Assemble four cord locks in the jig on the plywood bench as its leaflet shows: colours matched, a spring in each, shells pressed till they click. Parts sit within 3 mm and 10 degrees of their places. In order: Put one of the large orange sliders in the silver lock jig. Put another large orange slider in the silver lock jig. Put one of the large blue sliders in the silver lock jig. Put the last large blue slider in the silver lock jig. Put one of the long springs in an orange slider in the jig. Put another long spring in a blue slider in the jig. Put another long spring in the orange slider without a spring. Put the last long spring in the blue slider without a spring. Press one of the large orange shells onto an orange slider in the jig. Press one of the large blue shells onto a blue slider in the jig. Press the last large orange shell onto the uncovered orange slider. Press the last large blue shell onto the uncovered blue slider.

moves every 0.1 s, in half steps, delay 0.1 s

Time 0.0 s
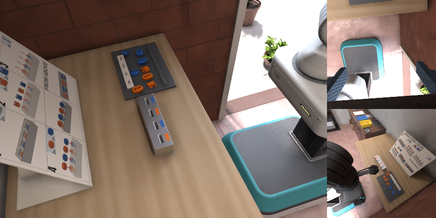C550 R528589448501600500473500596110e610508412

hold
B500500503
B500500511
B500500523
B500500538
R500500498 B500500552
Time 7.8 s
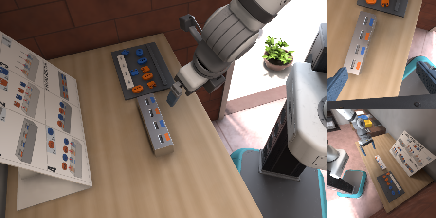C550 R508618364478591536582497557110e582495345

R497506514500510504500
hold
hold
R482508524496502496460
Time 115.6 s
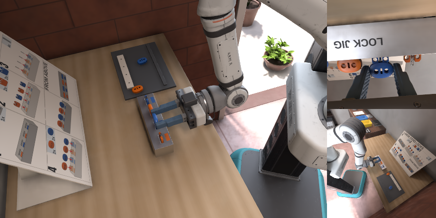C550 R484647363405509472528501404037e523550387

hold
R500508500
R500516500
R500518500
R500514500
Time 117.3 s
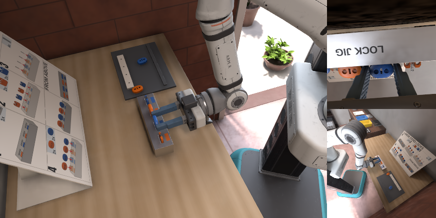C550 R484649363405509472528501404037e523553388

R500506498
hold
R502502500500500500510
R502500500500500500503
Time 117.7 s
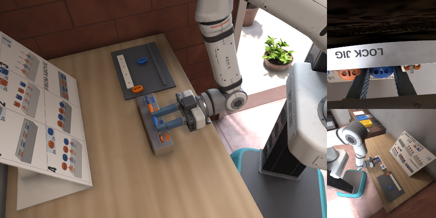C550 R484650363405509472528501404037e522554388

hold
R500494498
R500488500
R500478500
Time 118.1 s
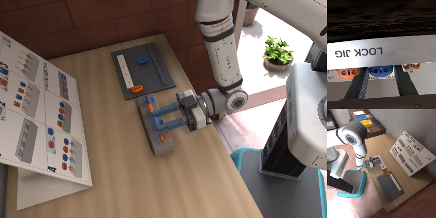C550 R484649363405509472528501404040e522553388

R502470500
R506462503
R511456507504498502500
R503448510529488505500
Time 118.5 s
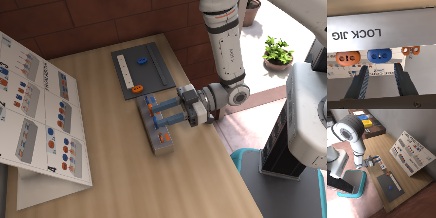C550 R485643363405509472528501404040e525547387

R493446511557476510506
R480454518576468512500
R474468525578466514500
R471480529578466514500
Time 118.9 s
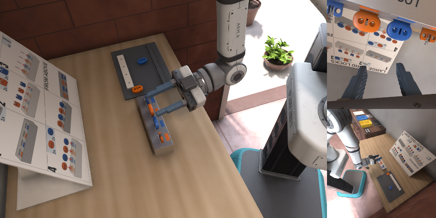C550 R483633366409516461542540418046e535533388

R471486531578466514500
R469490533576464516500
R467494535574462517500
R468498537574458519500
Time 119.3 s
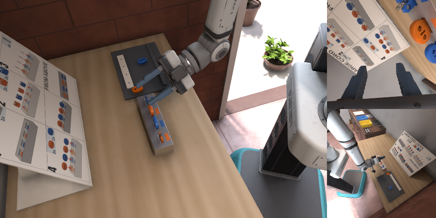C550 R477631373418530452550578463046e544524387

R469498535574456519500
R471500535572456521500
R473502535571454523500
R477504532569450525500
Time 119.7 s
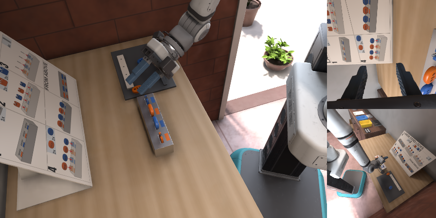C550 R471631380428545447540589522046e547521387

R481506532569448527500
R483508532567446527500
R487510531565444528500
R491510533563442528500
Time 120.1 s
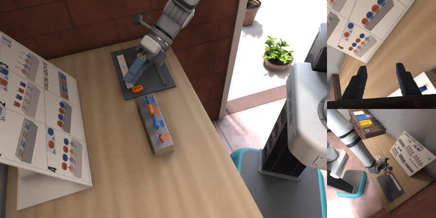C550 R467632387438558447506571570046e546522387

R493512533561440528500
R495514533559436526500
R495516533559434524500
R497514532555434523500
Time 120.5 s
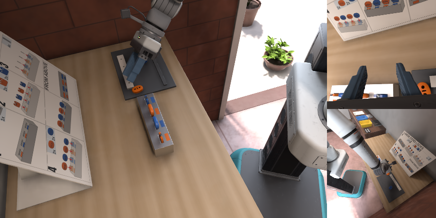C550 R466635393449569449460533585046e545524388

R499514532552434519500
R501520532548434515500
R503524532547434509500
R503526530543434506500
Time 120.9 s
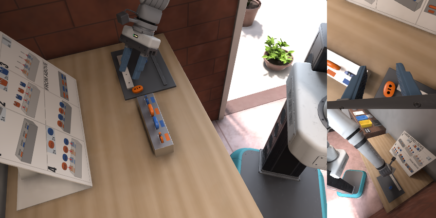C550 R466639400462581454421498562046e543526389

R505528526540434502500
R506536521538436498500
R508538515538438496500
R507540509534440495500
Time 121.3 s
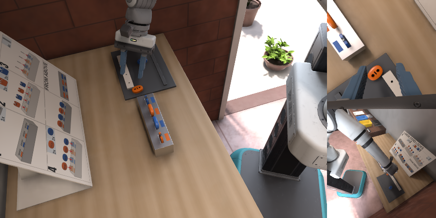C550 R467645406480592465403486518046e538530388

R507540507531444493500
R509540507527448491500
R509536505525452491500
R506532503523456490500
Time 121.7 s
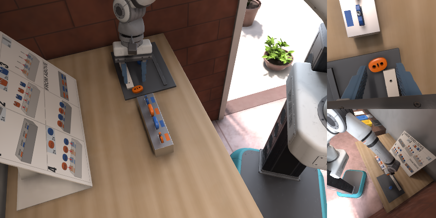C550 R468653407496598481403491476046e533534385

R506530503519460490500
R502518502512474495500
R502508502
R500500500502500500500
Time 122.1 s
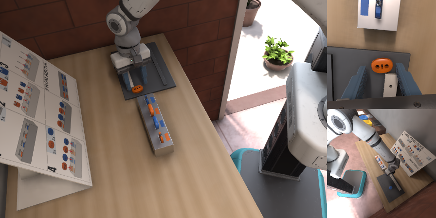C550 R469658408504600491411500454046e529538383

hold
hold
hold
R500512500
R498524498500502500500
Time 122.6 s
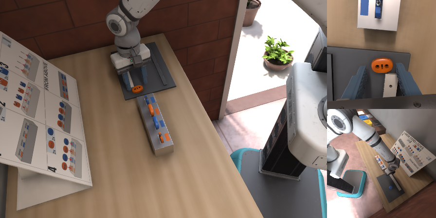C550 R469658408504600492411500454046e529538382

R500526498
R500516500
R500510500
hold
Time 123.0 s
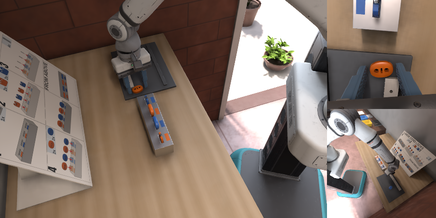C550 R469662408504600492411500455046e527540383

hold
hold
R500500500500500500485
hold
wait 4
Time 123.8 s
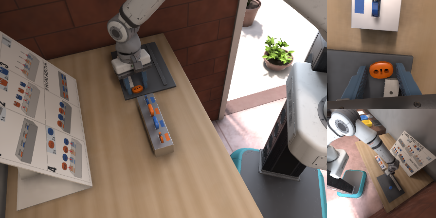C550 R469663408504600492411500455046e527541383

hold
hold
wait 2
R500496500500500500492
R500490500
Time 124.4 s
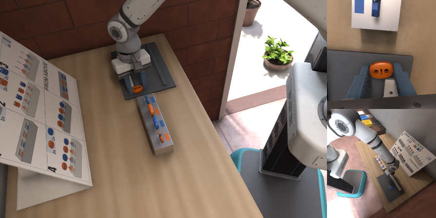C550 R469663408504600492411500455038e527541383

R502480500
R502470500
R500472500
R498484500
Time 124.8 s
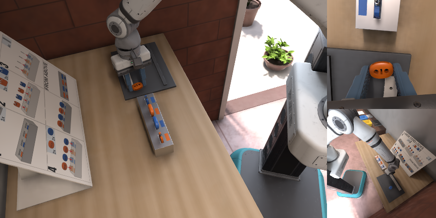C550 R469659408504600492411500455037e528539382

R500496500
hold
hold
R504484498490520499500
R508470497482542498500
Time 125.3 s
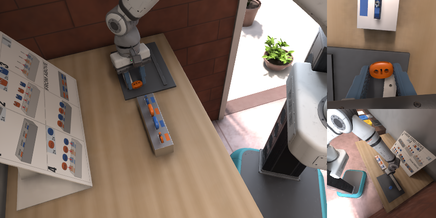C550 R469657408504600492411500455037e529537382

R510458497476558498500
R512456495472562497500
R511456491469564495500
R511458491467566491500
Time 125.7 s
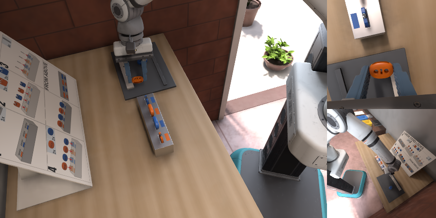C550 R471650407500597476401497489037e533534386

R511460485467566489500
R512464479467566487500
R513468474464566486500
R511472471464564484500
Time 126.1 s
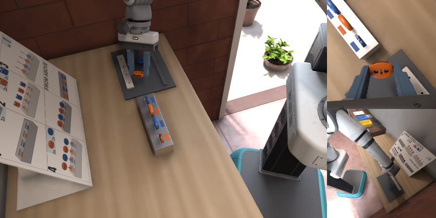C550 R473642404491590457407507535037e538531389

R511476469462562480500
R510478465462562478500
R512480465461562476500
R512482463459560474500
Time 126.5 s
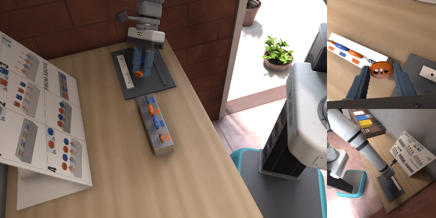C550 R475637397479579442433531567037e543528391

R510486461457558472500
R510488461455558470500
R512488461455558470500
R512490461453556469500
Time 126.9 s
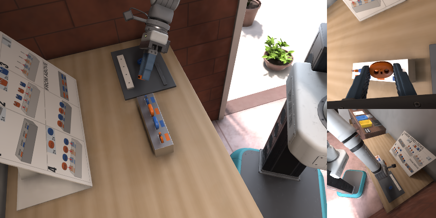C550 R477634390466566433473562574037e545526392

R510494459451554469500
R510496457451552469500
R509496455448550467500
R511496455446548467500
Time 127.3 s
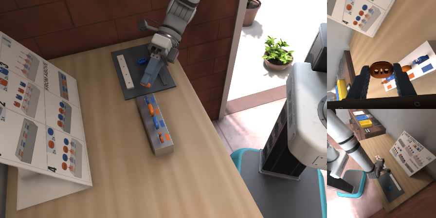C550 R479633381452551429515585551037e547524392

R509500455445546469500
R511500453445544469500
R511500453443544470500
R513500452443542472500
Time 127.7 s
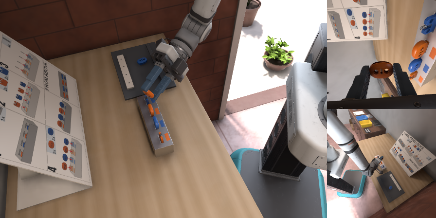C550 R482632372438537430545589507037e546525391

R513502452441542474500
R513504452441540474500
R511506455439540474500
R512510457439538476500
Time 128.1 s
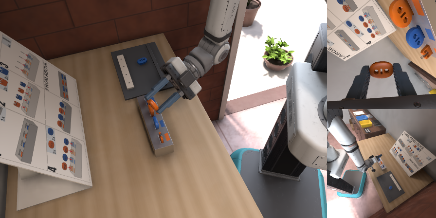C550 R484632362424523439556571457037e541527389

R512516461442538480500
R511522467442536482500
R508528475446536483500
R506534483450534485500
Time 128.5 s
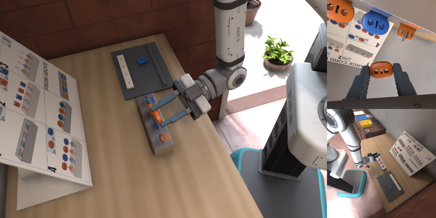C550 R486635354413513453548536420037e532535384

R505536487457530488500
R503534492463526490500
R502522496477516494500
hold
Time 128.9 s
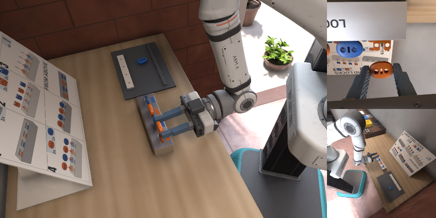C550 R487642352405509469531504405037e521547377

hold
hold
hold
R500502500
R500506500
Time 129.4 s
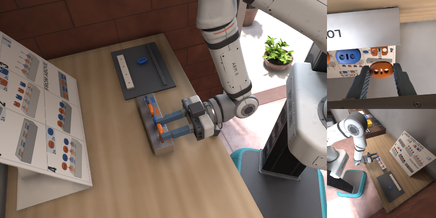C550 R487643352405509472529501404037e520549376

R500508500
R500508500
R500508500
R500510500
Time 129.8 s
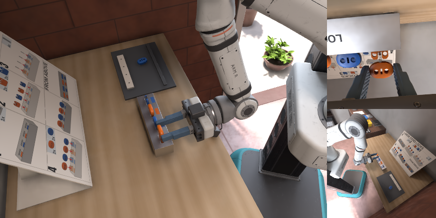C550 R487645352405509472529501404037e519550376

R500512500
R500510500
R500506500
hold
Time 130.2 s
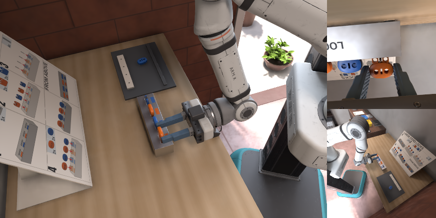C550 R487647352405509472529501404037e518553377

hold
hold
R500508500
R500514500
R500518500
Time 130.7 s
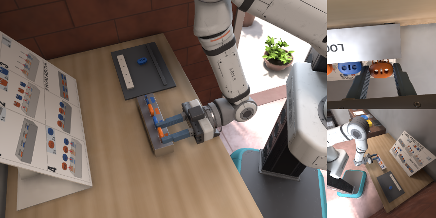C550 R487648352405509472529501404037e518554377

R500514500
R500510500
hold
R500506500
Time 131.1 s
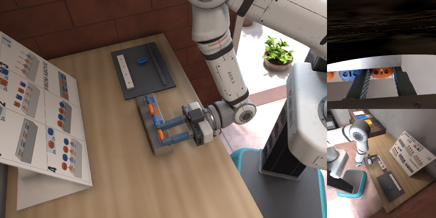C550 R487650352404508472529501404037e516557377

hold
R500502500
R500498500
R500496500
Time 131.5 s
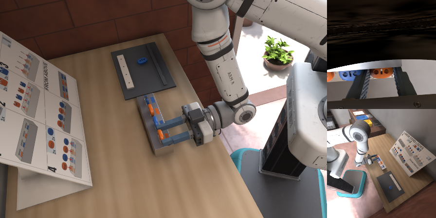C550 R487650352404508472529501404037e516557377

R502494500
R502494500
hold
hold
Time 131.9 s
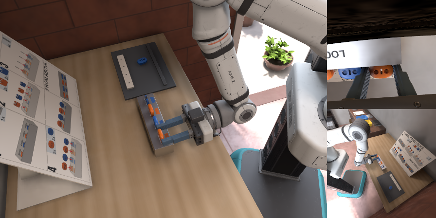C550 R487649352405509472529501404037e517556377

hold
R500502500
R500506498
R502506498
R502502498500500500510
R502500498500500500503
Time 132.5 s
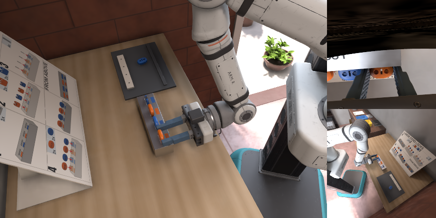C550 R487650352404509472528501404037e516557377

hold
R500494500
R500488500
R500478500
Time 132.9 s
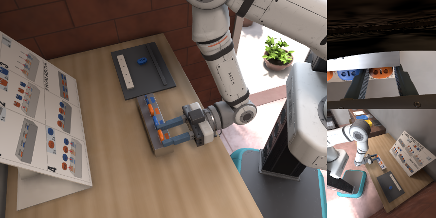C550 R487650351404509472528501404040e516556377

R502470500
R506462503
R511456507504498502500
R505448514527486507500
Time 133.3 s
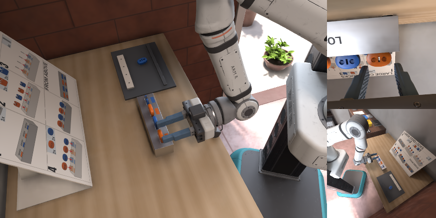C550 R488644351404509472528501404040e519550376

R496444519552474515506
R487454527570466519500
R482470536574466521500
R478482544575466523500
